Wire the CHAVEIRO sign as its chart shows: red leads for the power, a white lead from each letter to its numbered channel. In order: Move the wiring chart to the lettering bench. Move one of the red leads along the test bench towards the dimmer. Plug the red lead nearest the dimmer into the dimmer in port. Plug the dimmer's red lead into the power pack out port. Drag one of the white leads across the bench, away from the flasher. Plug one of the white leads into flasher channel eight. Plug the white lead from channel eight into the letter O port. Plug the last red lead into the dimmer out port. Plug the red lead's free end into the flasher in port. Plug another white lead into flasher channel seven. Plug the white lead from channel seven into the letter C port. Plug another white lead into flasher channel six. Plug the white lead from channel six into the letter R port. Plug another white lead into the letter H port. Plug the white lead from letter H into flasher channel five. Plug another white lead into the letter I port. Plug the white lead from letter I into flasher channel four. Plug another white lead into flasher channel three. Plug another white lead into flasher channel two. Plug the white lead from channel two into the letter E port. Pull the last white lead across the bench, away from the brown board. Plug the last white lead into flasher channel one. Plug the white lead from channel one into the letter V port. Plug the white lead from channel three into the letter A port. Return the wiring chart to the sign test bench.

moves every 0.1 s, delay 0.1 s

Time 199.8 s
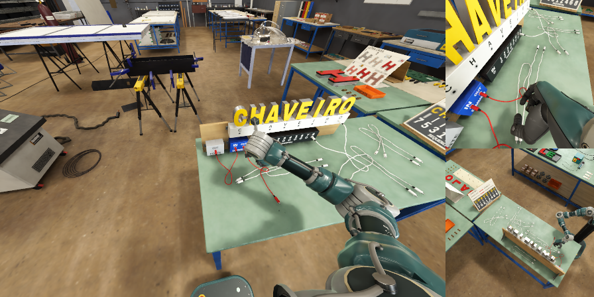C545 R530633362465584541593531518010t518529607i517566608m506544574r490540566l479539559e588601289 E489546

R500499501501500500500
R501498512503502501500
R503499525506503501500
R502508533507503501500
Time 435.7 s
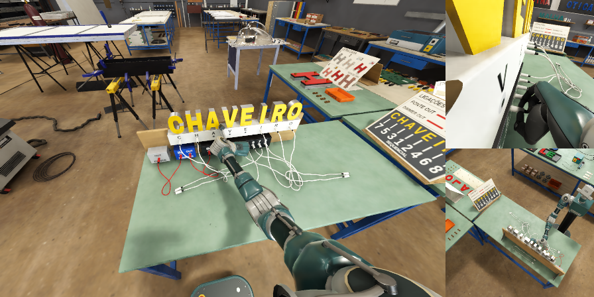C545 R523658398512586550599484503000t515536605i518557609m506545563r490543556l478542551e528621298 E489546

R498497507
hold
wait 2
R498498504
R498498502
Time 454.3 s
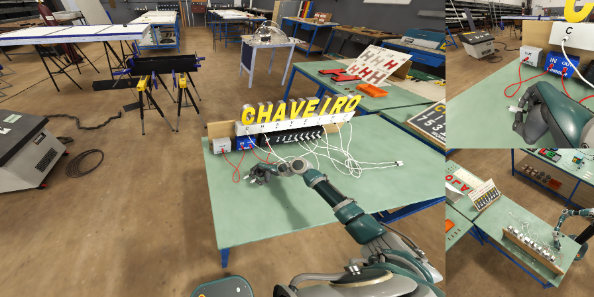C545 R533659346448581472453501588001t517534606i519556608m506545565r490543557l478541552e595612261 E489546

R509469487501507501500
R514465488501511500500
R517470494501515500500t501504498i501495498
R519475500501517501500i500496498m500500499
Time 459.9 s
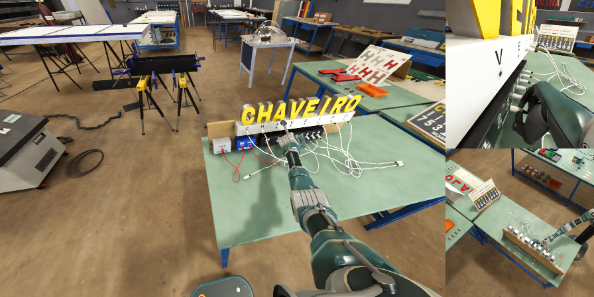C545 R600658410506584554598484514001t517535606i518556608m506545563r490543556l478542551e560615297 E489546

hold
R497498500499502500500t502514493i503486491m500499501r500500501
R496498500498504500500t503520488i505480486
R496498501498503500500t503522486i505479484
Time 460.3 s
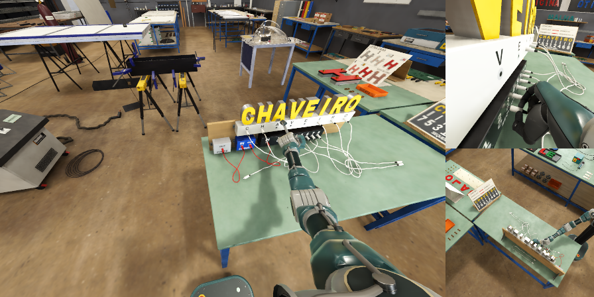C545 R600658410506584554598484513001t517535606i518556608m506545563r490543556l478542551e559615298 E489546

R496498503m500500499r500500499
R496498504
R496498504
R496498504
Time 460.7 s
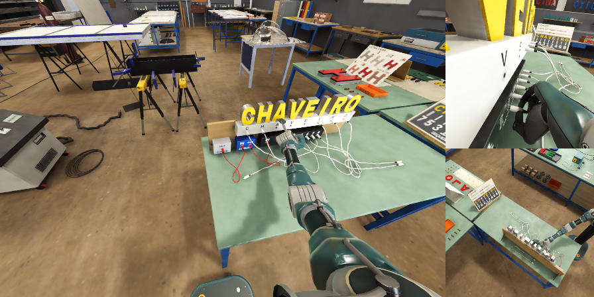C545 R599658410508585552598485510000t517535606i518556609m506545563r490543556l478542551e558613300 E489546

hold
hold
hold
R496498504
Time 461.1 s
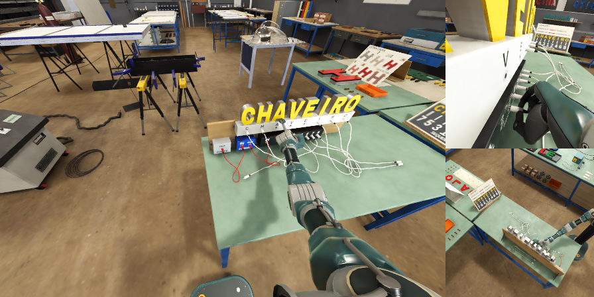C545 R599658411508585552598485510000t516536606i518556609m506545563r490543556l478542551e558612301 E489546

R495498505
R494498506
R493498508
R493497508
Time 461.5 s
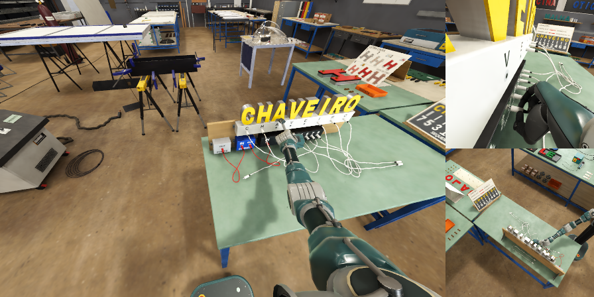C545 R599658412508585551598484510000t516536606i518557609m506545563r490543556l478542551e557612302 E489546

R493497508
R494497506t506521488i506478483
hold
hold
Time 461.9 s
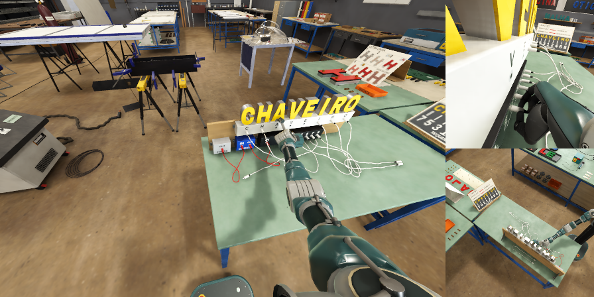C545 R599658413508585551598485510000t515536606i518557609m506545563r490543556l478542551e557610303 E489546

R495497504
R496497503
R497498501
R497499500t505516491i504482487
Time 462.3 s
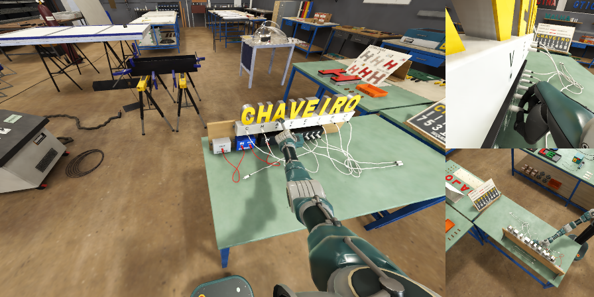C545 R599658412508585552598485510000t515536606i518557609m506545563r490543556l478542551e557611303 E489546

R497498500t501506497i501493496
Rt500499500i500501500
hold
Rt500497500i500502500
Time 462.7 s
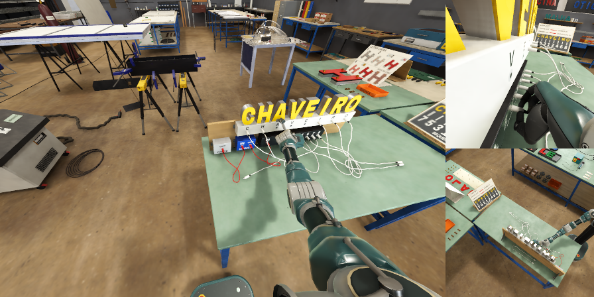C545 R599658412508585552598484511000t515536606i518558609m506545563r490543556l478542551e557611302 E489546

Rt500497500i500502500
Rt500494501i499506499m500500502r500499501l500499501
Rt501494500i499508498m500499506r500497503l500500503
Rt501497500r500498506l500499504
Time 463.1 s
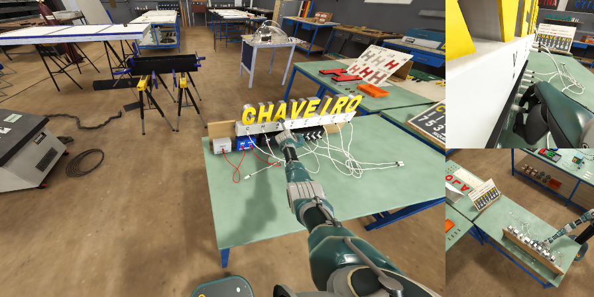C545 R599658412507585552598485511007t515531606i518563609m506545564r490542557l478541551e557611302 E489546

Rt502499500i500502499m500500506l501497504
Ri500499500m500500506r500500503l501498505
Ri500498500m500500505r500500502l500500503
R500498497r500500502l500500503
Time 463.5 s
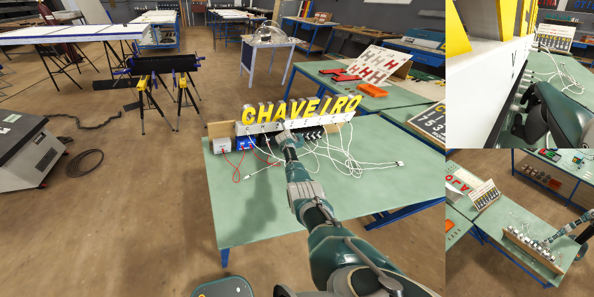C545 R599658412508585552598485511011t517529606i517566608m506544572r490540562l479539557e557611301 E489546

Ri500499500r500500502
R499497496m500500501r500500502
R499487489r500500502
R499477479e514516479
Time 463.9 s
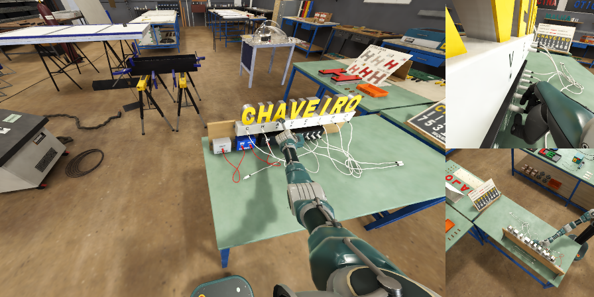C546 R599657411507585552598485511010t517529606i517565608m506543574r490540564l478539559e558612301 E489546

R501472471
R502472468
R502472466
R503473465
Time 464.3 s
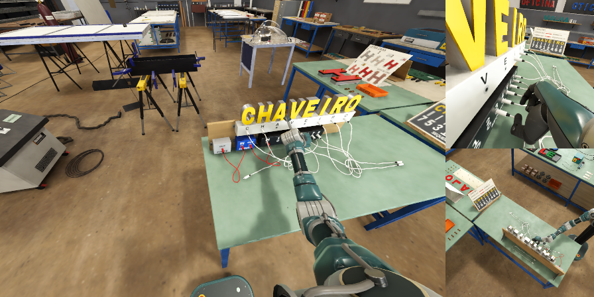C545 R599646399508585552598485511010t517529606i517565608m506543574r490540566l478539559e564620290 E489546

R504475464
R504477463500499499500
R505480463
R505484466e515504475
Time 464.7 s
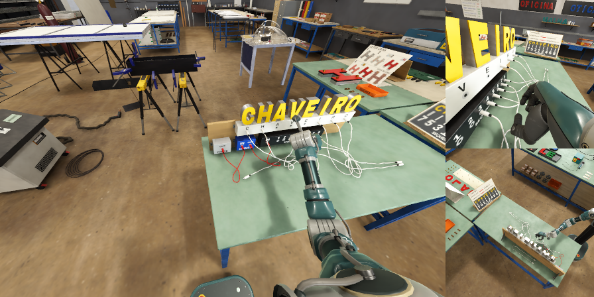C545 R601636384508585552598484511010t517529606i517565608m506543574r490540566l478539559e570625277 E489546

R503491478
hold
hold
hold
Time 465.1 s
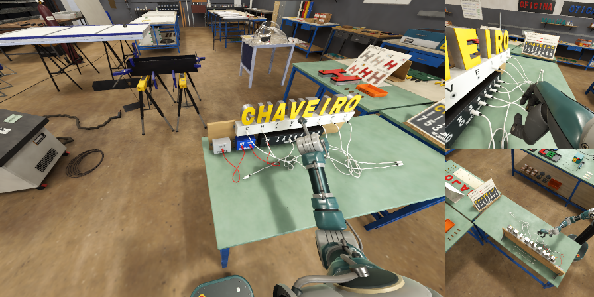C545 R602633377508585552598484511010t517529606i517565608m506543574r490540566l478539559e573626270 E489546

B500499500
B500497500
B500493500
B500488500
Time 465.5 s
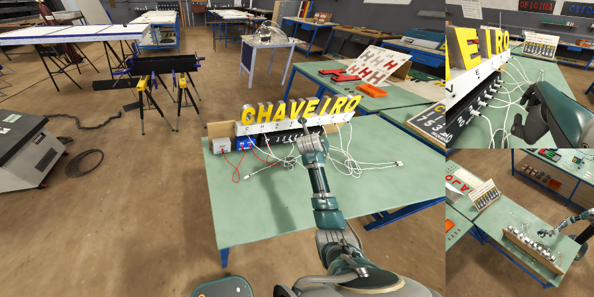C545 R603633377508585552598484511010t517529606i517565608m506543574r490540566l478539559e573626270 E489546

B500482500
B500478500
B500473500
B500469500
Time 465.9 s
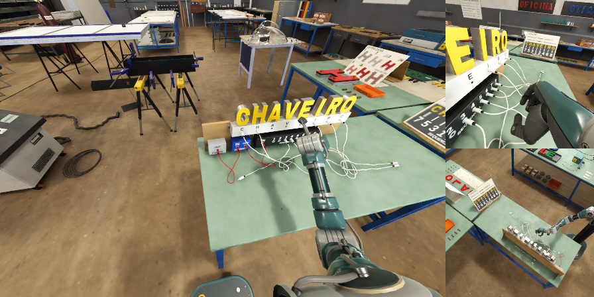C545 R603633377508585552598484511010t517529606i517565608m506543574r490540566l478539559e572626270 E489546

B500465500
B501462499
B501459499
B500456500
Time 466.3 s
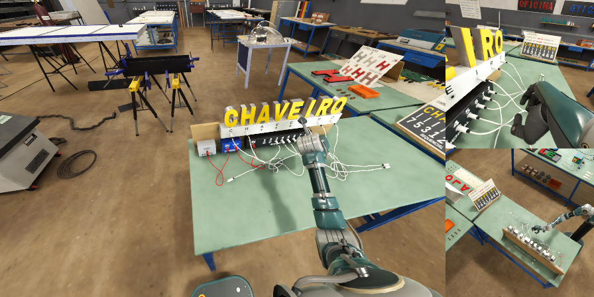C545 R603633377508585552598484511010t517529606i517565608m506543574r490540566l478539559e571626270 E489546

B500453500
B500451500
B500450500
B500449500
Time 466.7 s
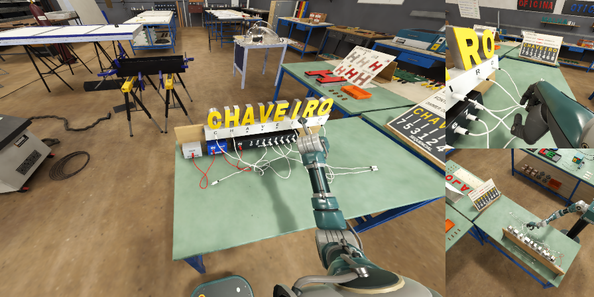C545 R603633377508585552598484511010t517529606i517565608m506543574r490540566l478539559e571626270 E489546

B501449499
B501449499
B500449500
B500450500
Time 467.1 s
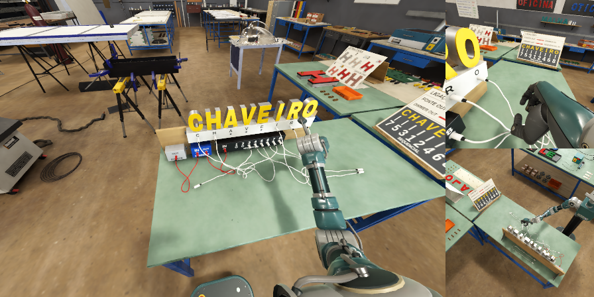C545 R602633377508585552598484511010t517529606i517565608m506543574r490540566l478539559e570626270 E489546

B500451500
B500453500
B500456500
B500459500
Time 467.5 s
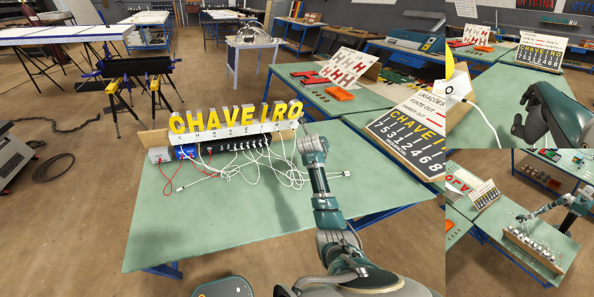C545 R602633377508585552598484511010t517529606i517565608m506543574r490540566l478539559e571626270 E489546

B501462500
B501465500
B500470500
B500474500
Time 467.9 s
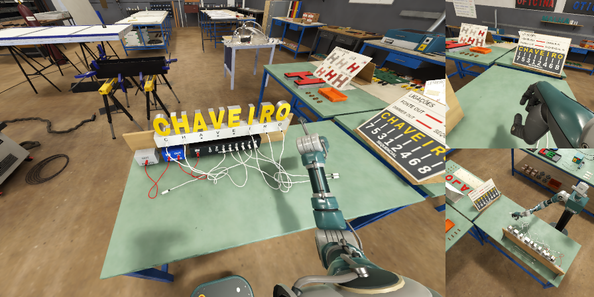C545 R602633377508585552598484511010t517529606i517565608m506543574r490540566l478539559e571626270 E489546

B500478500
B500483500
B500488500
B500493500
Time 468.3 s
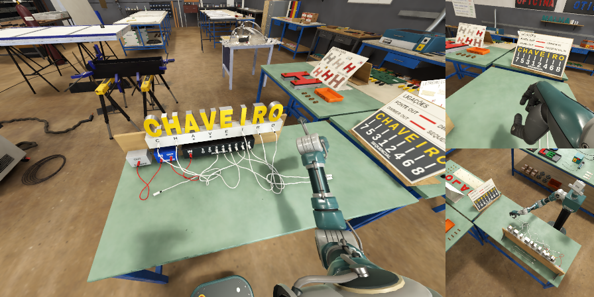C545 R602633377508585552598484511010t517529606i517565608m506543574r490540566l478539559e572626270 E489546

hold
hold
hold
R503500499501502501500
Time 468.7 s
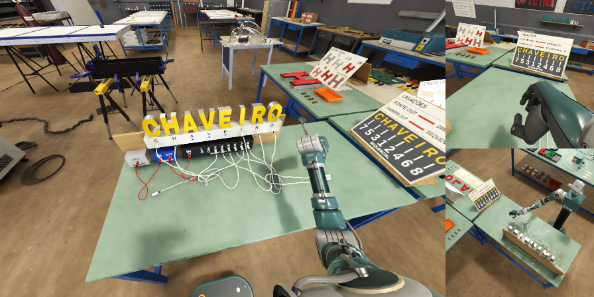C545 R602633377508585552598484511010t517529606i517565608m506543574r490540566l478539559e573626270 E489546

R513501497502508502500
R526502495504518505500
R538506490507528508500
R545513483508537509500
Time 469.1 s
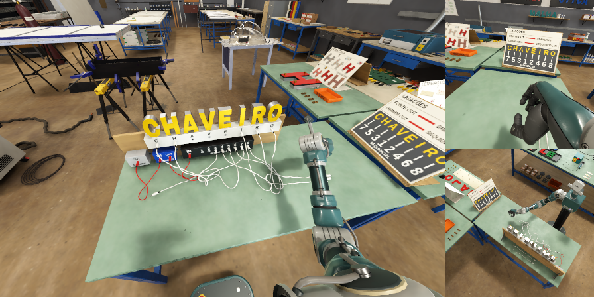C545 R610634376513583554599489492010t517529606i517565608m506543574r490540566l478539559e571626273 E489546

R546521476509543510500e476498524
R538529470509547510500e471497528
R524536466506547508500e470494530
R508538466503545506500e471491529
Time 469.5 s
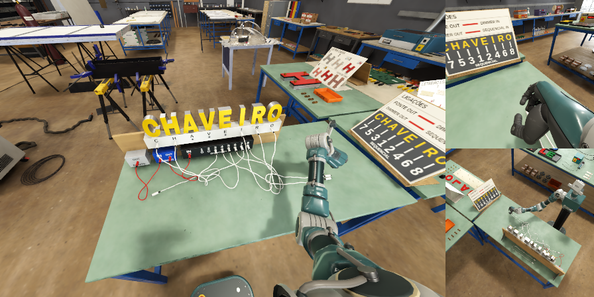C545 R629644364536580549575507434010t517529606i517565608m506543574r490540566l478539559e562626282 E489546

R494536469501540504500e473488527
R484532474500534501500e476488524
R479525481498526500500e481488520
R480516488498518499500e487490516
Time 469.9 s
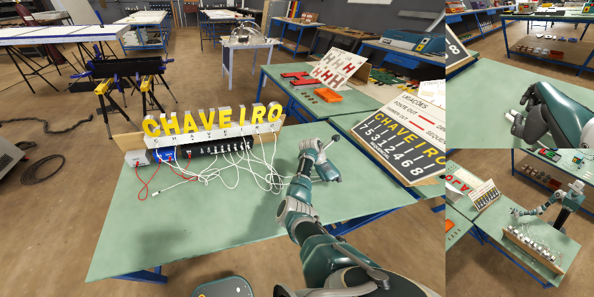C545 R626659352553581525530510405010t517529606i517565608m506543574r490540566l478539559e551623292 E489546

R487508493498510499500e493492510
R494503496499504500500
hold
hold
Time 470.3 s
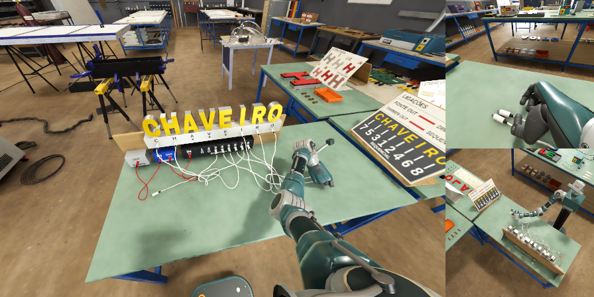C545 R622662349557581517517508402010t517529606i517565608m506543574r490540566l478539559e547620296 E489546

R499499499
hold
hold
hold
R498499498
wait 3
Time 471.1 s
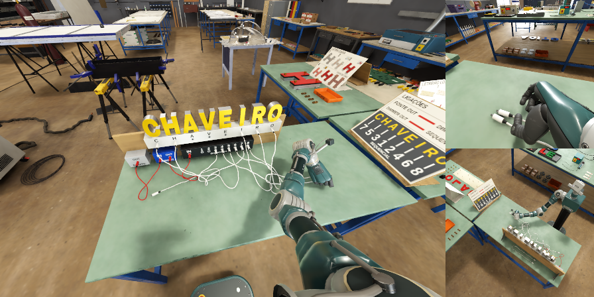C545 R621662349557581517517508402010t517529606i517565608m506543574r490540566l478539559e546620296 E489546

R507499502
R514500504499500499500
R518503506497501499500
R517506506496501499500
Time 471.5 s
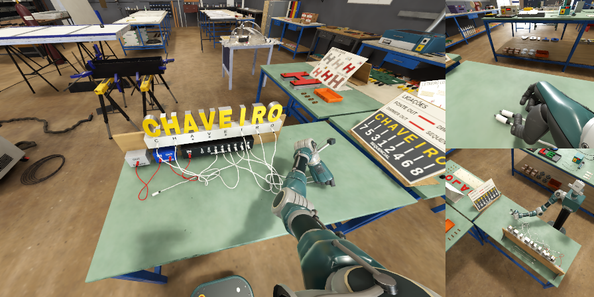C545 R625663350557581516517507402010t517529606i517565608m506543574r490540566l478539559e549618298 E489546

R512509503496501499500
R506512501497500500500
R502513500498500500500
R500511498
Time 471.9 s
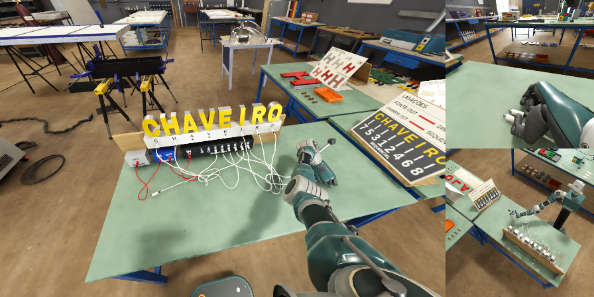C545 R630667352558581510516501401010t517529606i517565608m506543574r490540566l478539559e557609303 E489546

R499508497t499499501
hold
Rt497497503
Rt496497504
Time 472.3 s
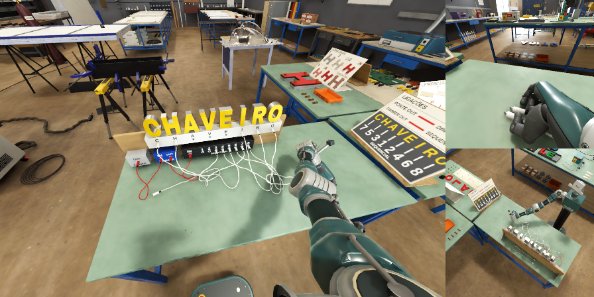C545 R632669353559580510516501401008t520531604i517565608m506543574r490540566l478539559e562604306 E489546

Rt495496504
hold
R498504496t494496505
R498503496t495497504i500498500
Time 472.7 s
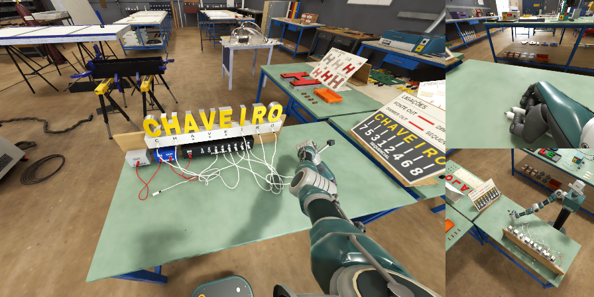C545 R632669354559580511516501401009t520530604i517565608m506543574r490540566l478539559e562604306 E489546

Rt497502502i500495500
R497504496t498503501
Ri501495500
Rt498502501i500495500
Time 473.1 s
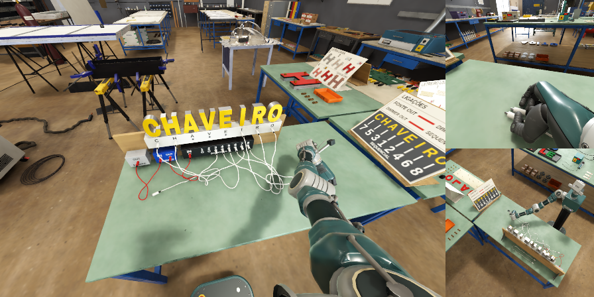C545 R632668353558580510516501401004t519534605i518561608m506543574r490540566l478539559e561605306 E489546

Rt498500502i501495500
Rt498500502i501495500
Rt498500503i501495500
Rt498500503i500497500
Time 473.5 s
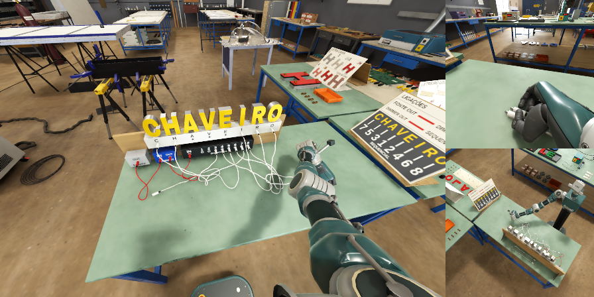C545 R631669353558581510516501401000t520538604i519556608m506543574r490540566l478539559e561605306 E489546

Rt498501502i500500499
Rt498501502
Rt498501502
hold
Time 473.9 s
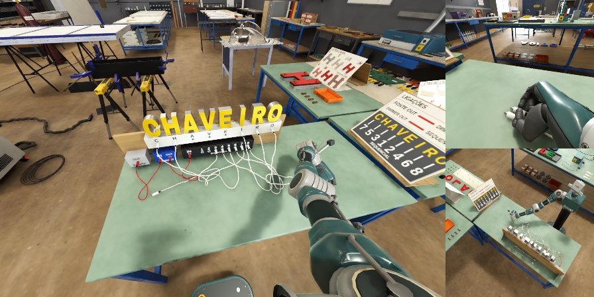C545 R631669353559580510516500401000t520540604i519557608m506544574r490540566l478539559e561605306 E489546

Rt498501502
Ri500499499
Rt498501502
R498502497
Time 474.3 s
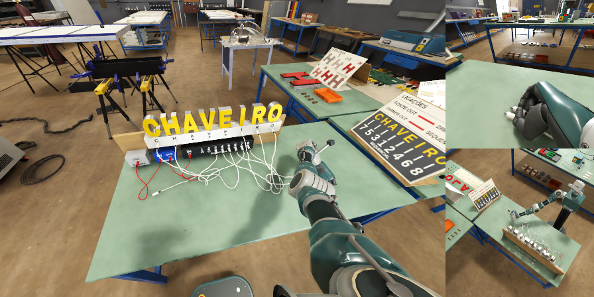C545 R631669353559581510516500401000t520542604i519558609m506544574r490540566l478539559e561605306 E489546

Rt497500502
Rt497497502i500498499
Rt498499500i501495497m500500498r500500499l501500499
Rt498502499i501492496m500500497r500500497l501500497
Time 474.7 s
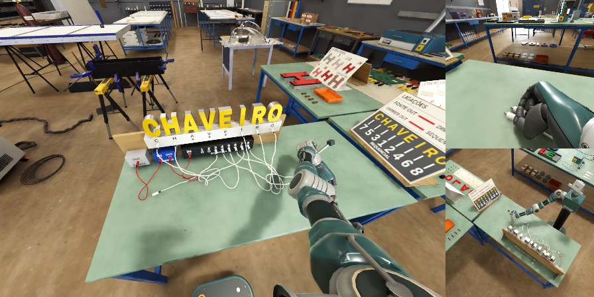C545 R631668353558581510516500401000t520543604i518558608m506544574r490540566l478539559e560605305 E489546

Rm500500497
Rt498499501i500497499m500500497r500500497
Rm500500497r500500497l500501498
Rt498500501m500500497r500501498
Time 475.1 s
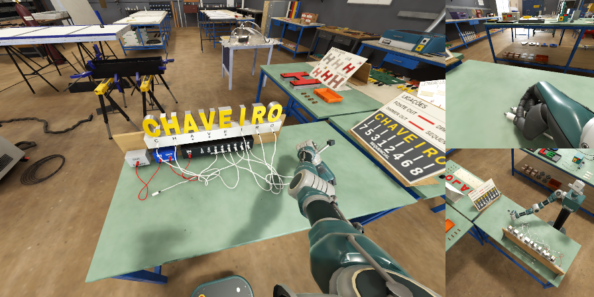C545 R631669353559581510516500401000t520543604i519555607m507544570r490540562l479539556e560605305 E489546

R497498498
R497494498
R498489497i500497499
R499483497t500502500i501497499m500500499r499501499l500500499
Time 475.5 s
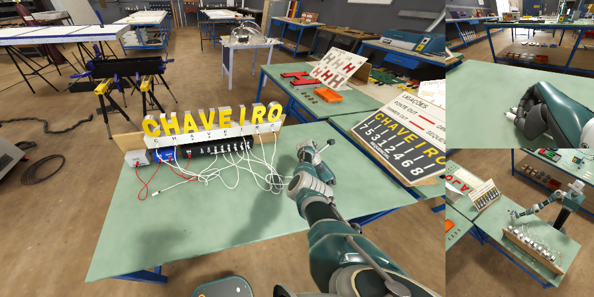C545 R631667352558581510516500401000t518543604i519555607m507544568r490541561l479540555e559607304 E489546

R498478497t500503499i501496498
R498473498i501495498m500501498r500501498l500501498
R499480498t500504498i501495497m500501498r500501498
Rt501505498i501494497m500501498r500501498l500501498
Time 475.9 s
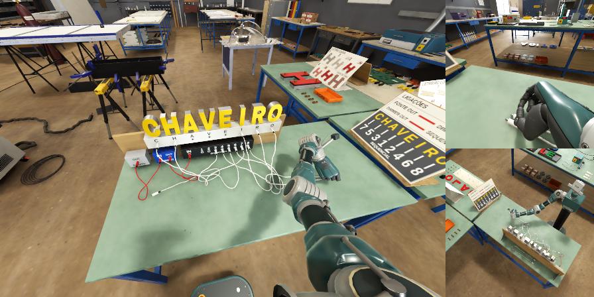C545 R631658352558581510516501401000t518543605i519554607m507544566r490542559l478541553e556610303 E489546

R499498498t500505498m500500497r500501498l500501498
Rt500500501i500499499m500500497r500501497
Rt500499500m500500499r500500499
R491499497t500497501i500502500m500500502r500499501l501499501
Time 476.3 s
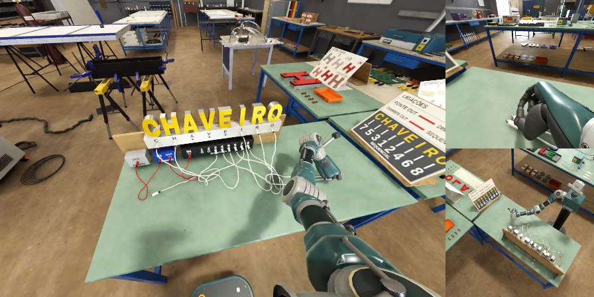C545 R631657352558581510516500401000t518543605i519554608m507545563r490543556l478542551e555611303 E489546

R481499495t499491501i499506500m500500506r500499504l501498505
R476499494t499487502i498510501m500500506r500498507l501498507
R477500494t499488502i498509500m500500506r500499505l500499504
R485500496t500493501m499500505
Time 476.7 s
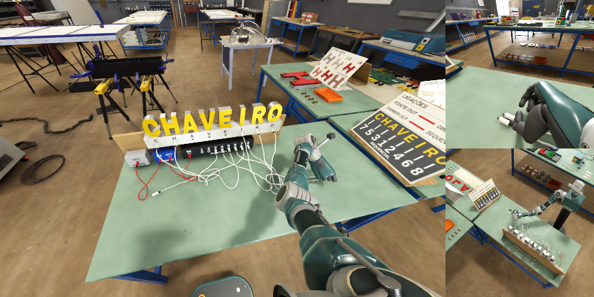C545 R623657351558581510516500401005t517533607i518562608m507544569r490541562l479540557e551615301 E489546

Rt500498500m500499505r500500502l500500502
R499499499t500500499m500499503
Rt500500499r500500502
R499498498r500500502
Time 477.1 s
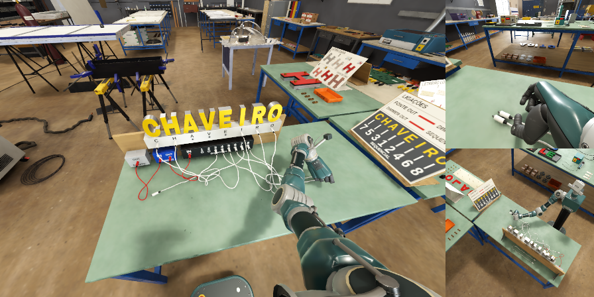C545 R621658350558581510516500401010t517529607i517565608m507543574r490540564l479540559e548617300 E489546

R500493498500496500500
R501488497499490502500
R502487496499486503500
R503489496499485503500
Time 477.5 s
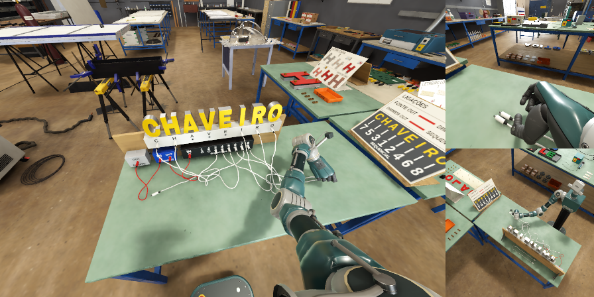C545 R621655350555582514525500403010t517529606i517565608m507543574r490540566l479540559e547619297 E489546

R504492496498484503500
R504493495498483503500
R504494495498483504500
R505495495497483503500
